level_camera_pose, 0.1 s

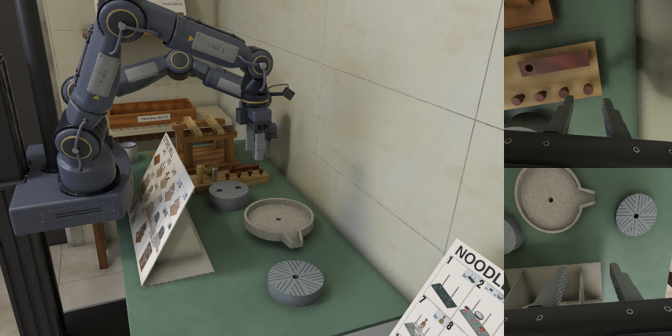R 9 403 1017, 0 100 0, 34 0 -94, 59. L 39 614 1502, 0 100 0, 100 0 9, 39. Base. Camera 726, 0 41 91, 100 -1 0
R502601504500600500534500406059 L510654625500600500600500509039 B500500500

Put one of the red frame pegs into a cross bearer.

L510656625500600500600500509039
